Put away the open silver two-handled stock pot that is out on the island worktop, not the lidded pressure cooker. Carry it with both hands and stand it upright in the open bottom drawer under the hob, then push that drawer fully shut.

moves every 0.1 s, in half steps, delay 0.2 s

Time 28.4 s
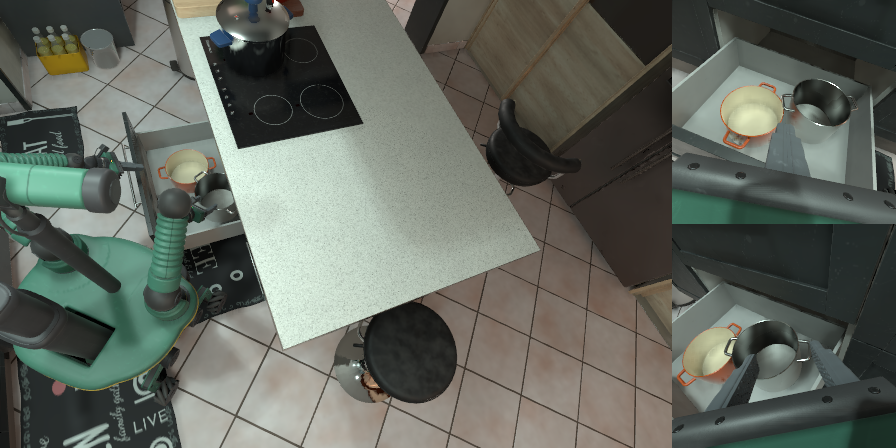C563 R423874445531564570591500459070e424757380 L342876480565565540552501415000e258788401

L422526448499512498500e453552426
L434546451501510498500
L445566454501508498500
L458580456501506498500
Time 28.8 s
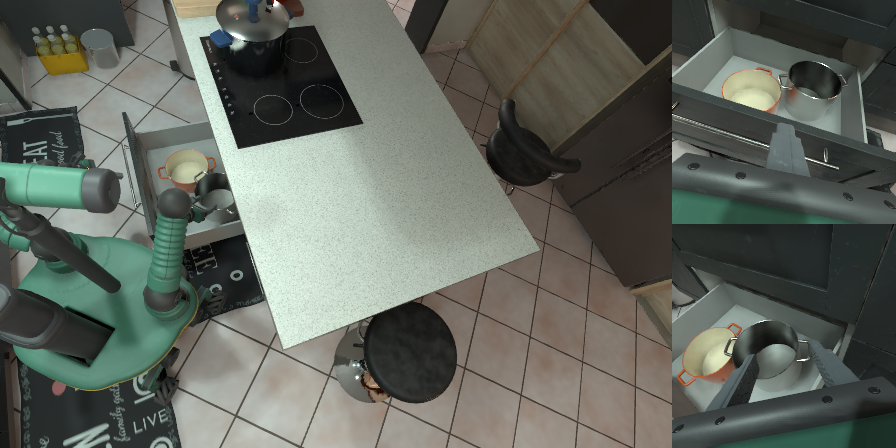C563 R423874445531564570591500459070e424757381 L325882469569563535545500411000e248798385

L472588462501502496500
L490594465501502496500e495590474
L506596469501502498500
L519596474503500497500
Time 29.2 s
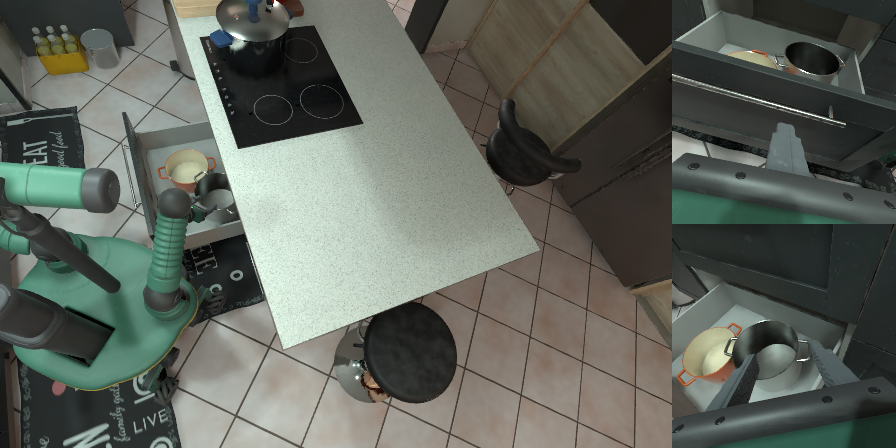C563 R423874445531564570591500459070e424757381 L319902460572560534543500410000e245816377

L531592476503498497500
L543582483501498498500
L557566490500498500500
L566550497500496500500
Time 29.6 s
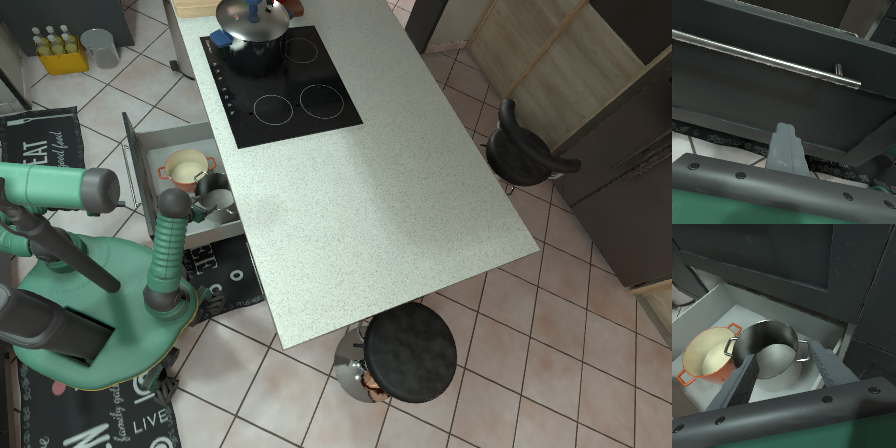C563 R423874445531564570591500459070e424757381 L325922456574557535543500410000e248834376

L569532507500494500500
L571518515
L575506520
L579500527500496500500
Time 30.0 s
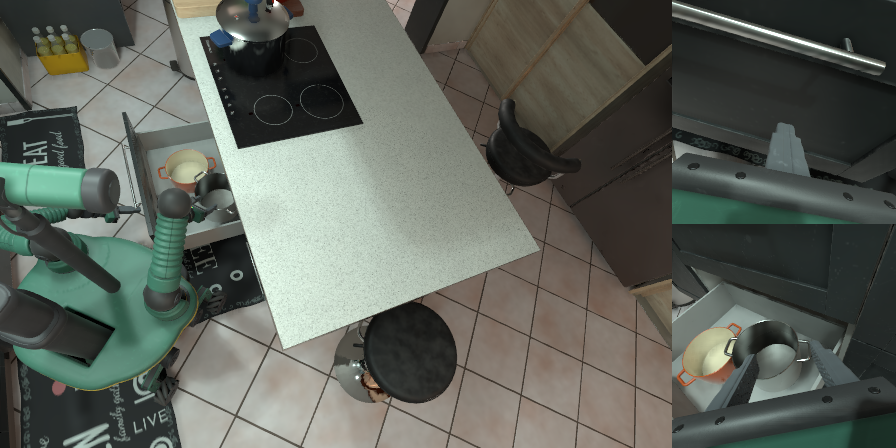C563 R423874445531564570591500459070e424757381 L340931457573557537545500411000e253842384

L591496534502494499500
L604496541502494499500
L604496541501494498500
L603496539501494498500
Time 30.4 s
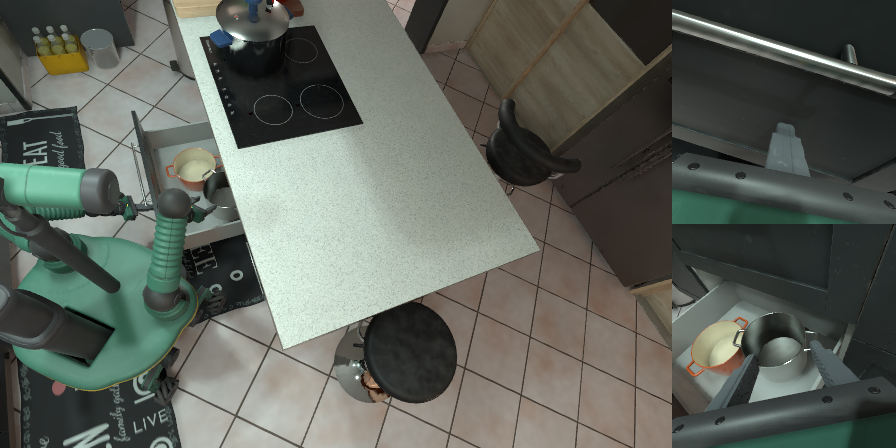C563 R423874445531564570591500459070e424757381 L359931464572557540548500412000e261844400

L603496539501494498500e572508577
L605494540501494498500e582508574
L605494540501494498500
L604494541501494498500
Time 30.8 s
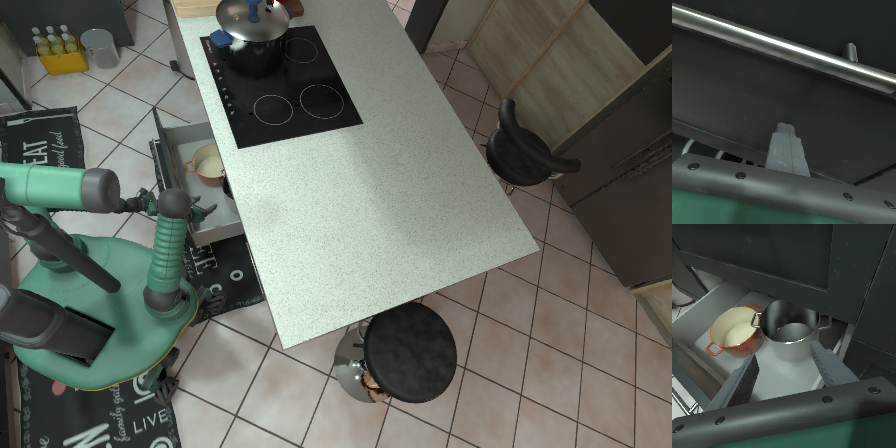C563 R423874445531564570591500459070e424757380 L381931473571556544552500415000e277846417

L603494539502494499500
L603494539502494499500
L603496539501494498500
L601496539501494498500
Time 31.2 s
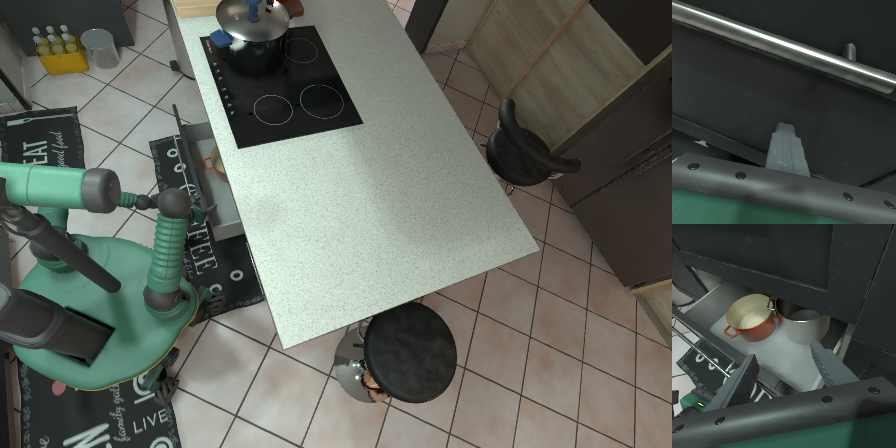C563 R423874445531564570591500459070e424757380 L404931482569555547556500417000e297848428

L599496538501494498500
L592496536
L580496531502496499500e597496503
L566496527502496499500e587490500
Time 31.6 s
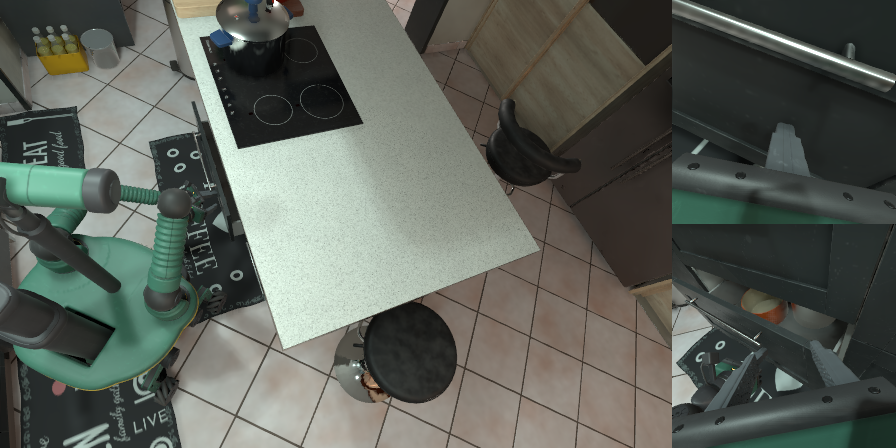C563 R424874445531564570591500459070e424757380 L425931491568554550559500419000e320850431

L550494521502496499500e569494494
L536494517
L524494510
L514496506500498500500
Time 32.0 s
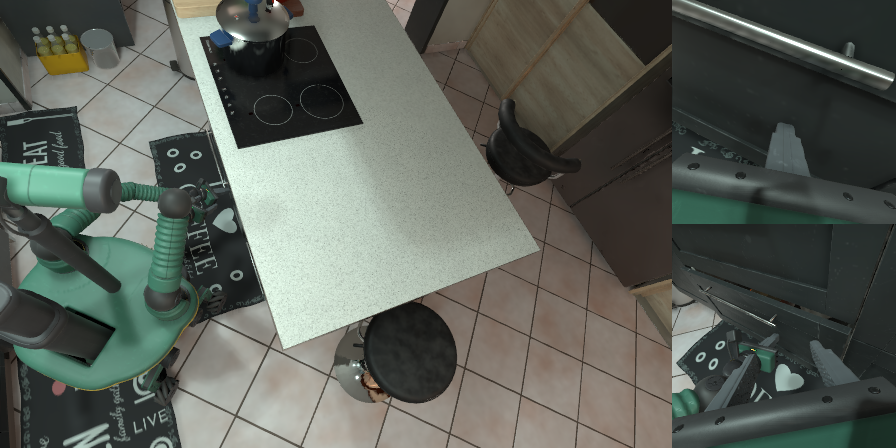C563 R424874445531564570591500459070e424756381 L437931496567553552561500421000e335849431

hold
hold
hold
hold
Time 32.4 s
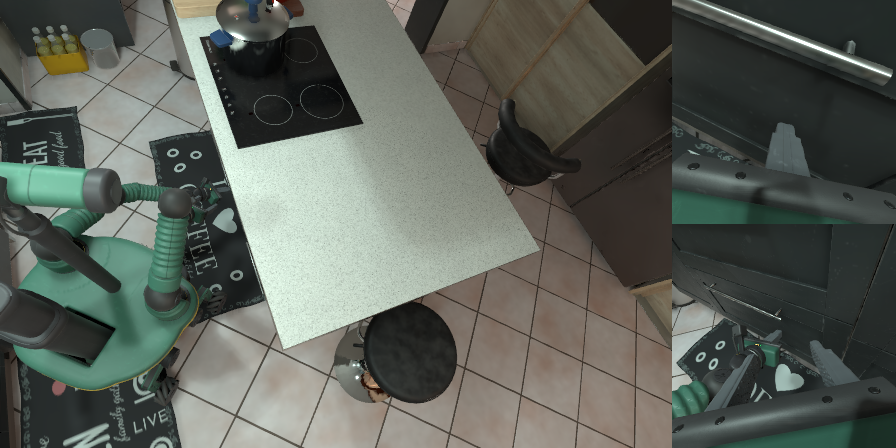C563 R424874445531564570591500459070e424756381 L439931496567553552562500421000e338849430

hold
L498496501
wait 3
R500498500500500500540 L488490495502500499540
L472482489502500499540
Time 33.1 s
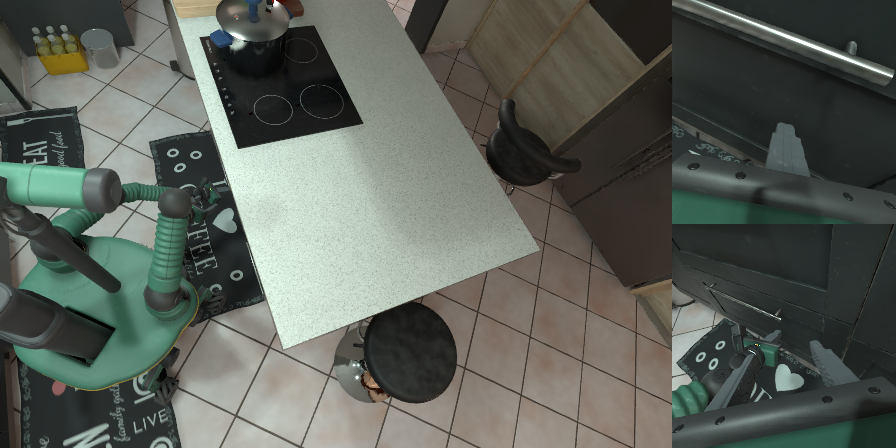C563 R424874445531564570591500459070e424756381 L439931497567553552562500421000e338849430

R499496498 L456472484500500500540
L443468477500500500540
L434462473500500500540
L429460471500500500540
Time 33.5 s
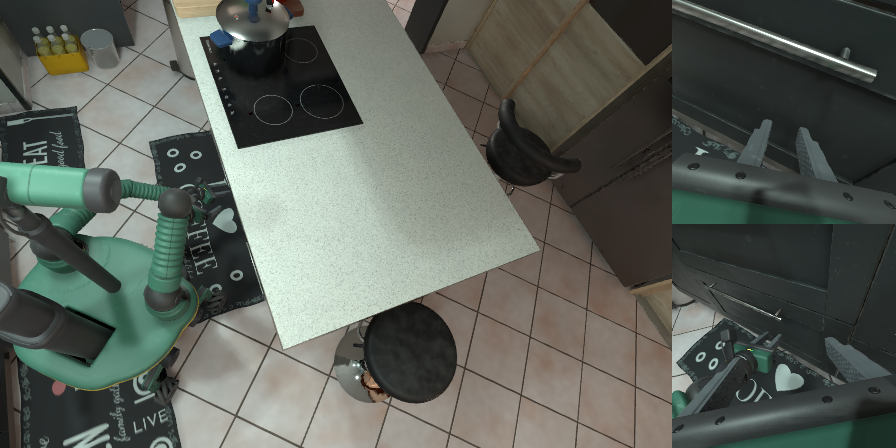C563 R424874445531564570591500459110e424756380 L430926493567553553562500421049e326844434

L431460472500500500540
L438464474500502500532
L451472481
L467480487
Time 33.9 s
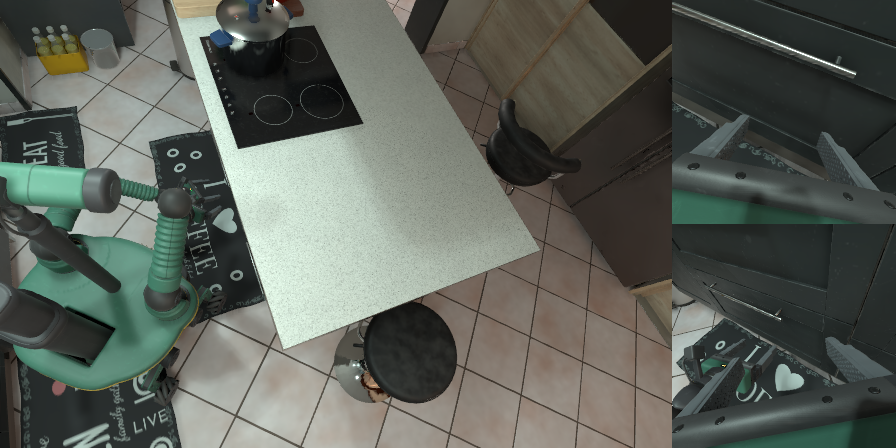C563 R424874445531564570591500459110e424756380 L415919487567553553562501422107e308837436

L483488492
hold
hold
hold
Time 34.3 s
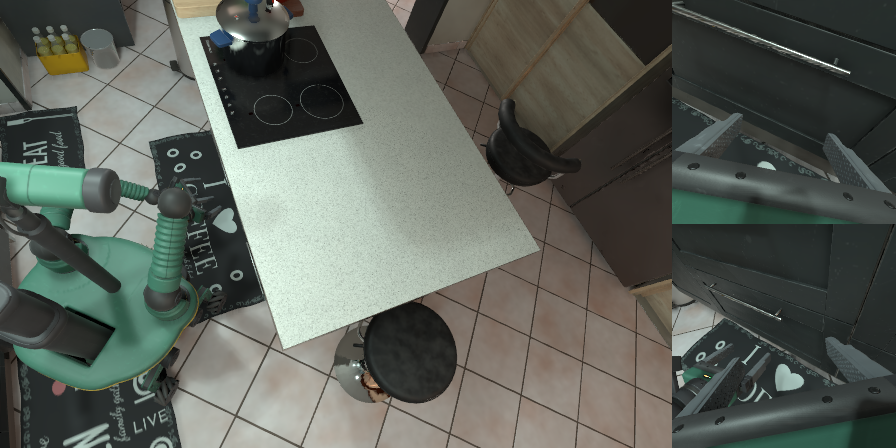C563 R424874445531564570591500459110e424756380 L411916485567553552561500421110e303835436

hold
hold
R500498500
L502496499
R500498500
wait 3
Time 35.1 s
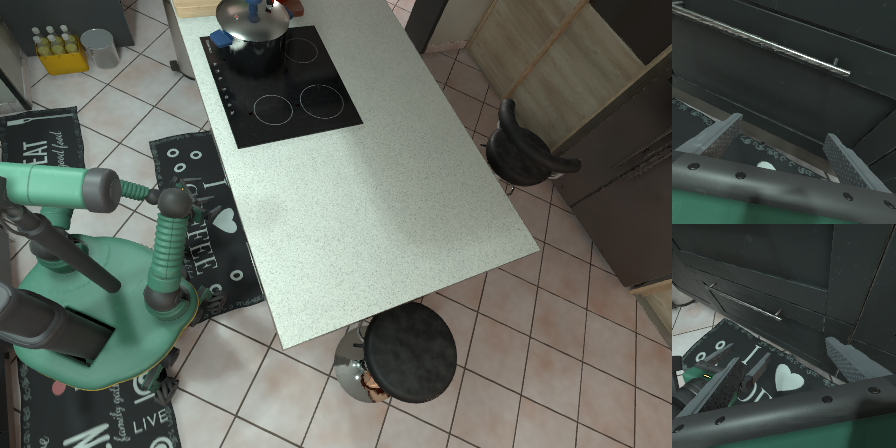C563 R423874446531564570591500459110e424757381 L411916485567553552561500421110e303834436

hold
hold
hold
hold
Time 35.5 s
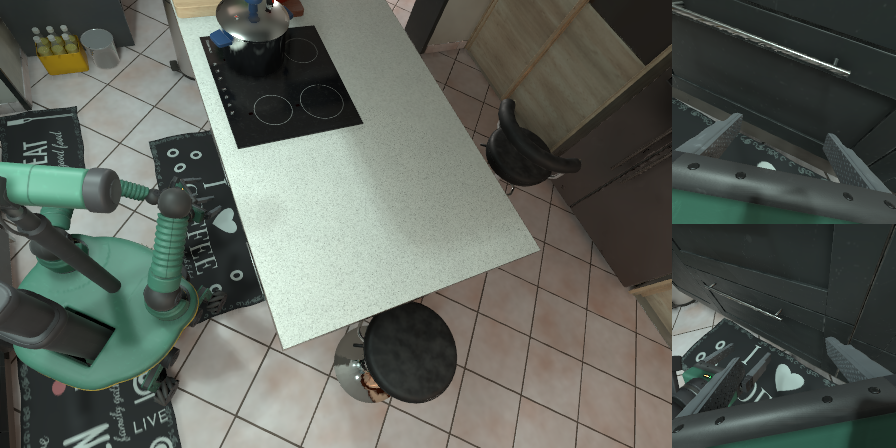C563 R423874446531564570591500459110e424757381 L411916485567553552561500421110e303834436

hold
hold
hold
hold
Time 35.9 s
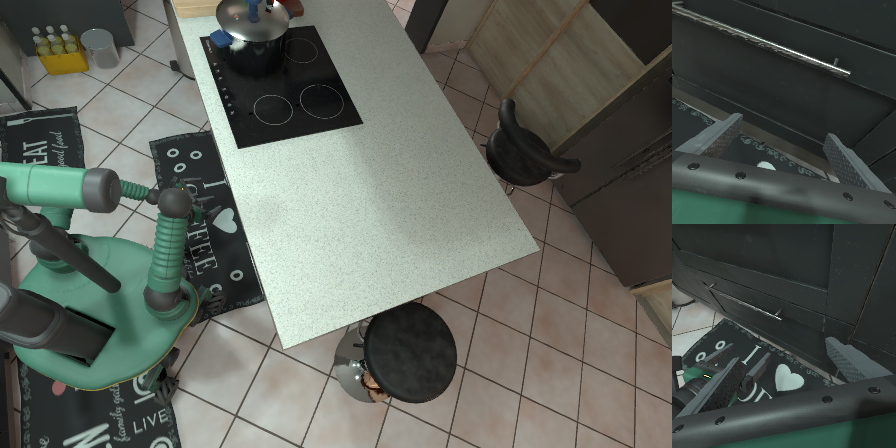C563 R423874446531564570591500459110e424757381 L411916485567553552561500421110e303834436

done
